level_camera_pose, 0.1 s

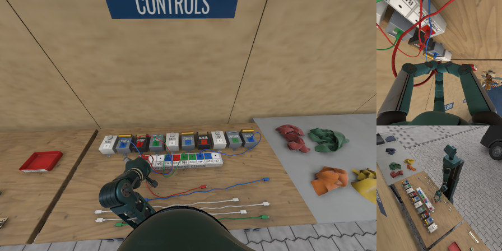R -253 547 281, -48 66 57, -83 -15 -53, 4, tips 0 -13 151, 3 1 146, -13 8 152. Base. Camera 722, 0 72 70, 100 0 0
R437637320452566557417485447004t500500500i500500500m500500500 B500500500

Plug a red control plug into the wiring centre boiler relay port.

R452635325472573562411505454000t499518489i496497498m520482484
